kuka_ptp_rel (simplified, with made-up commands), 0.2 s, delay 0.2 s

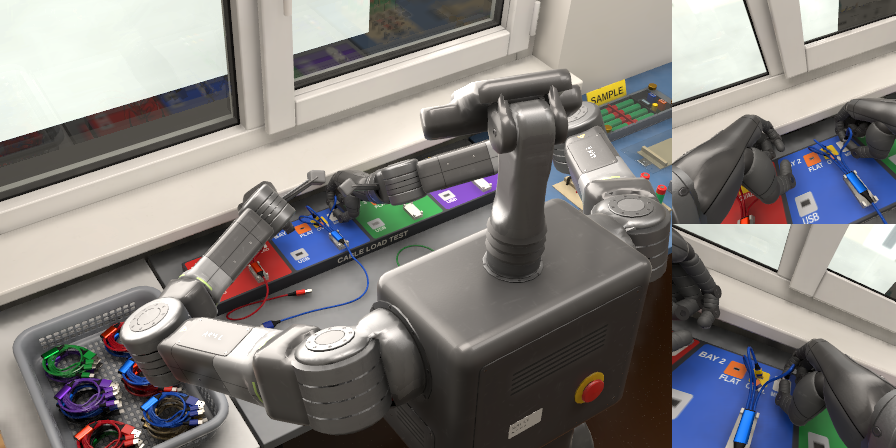R joints 82 36 -106 88 23 -40 103, 623 -126 31, 22 28 -93, 97 -12 19, 0, tips 17 40 105, 19 53 107, 7 45 63, -10 43 56, -22 41 51. L joints 67 24 -75 86 31 -51 77, 610 -7 81, 13 -41 -90, -99 1 -15, 5, tips 17 -32 106, 18 -61 108, 7 -43 74, -10 -40 66, -21 -39 59. Torso joints 243. Base. Camera -482 551 1160, 64 -39 -67, -52 -85 0

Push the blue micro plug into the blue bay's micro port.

R: PTP_REL {A1 -0.05, A2 -0.11, A3 0.04, A4 -0.17, A5 0.04, A6 0.04, A7 -0.06}
R: GRIP(0.2)
R: SET_thumb({thumb_x 0.4, thumb_y 0.0, thumb_z 2.3})
R: SET_index({index_x 0.0, index_y 0.1, index_z -1.1})
L: PTP_REL {A1 0.01, A2 -0.02, A3 0.00, A4 -0.06, A5 0.03, A6 0.03, A7 -0.03}
L: GRIP(5.0)
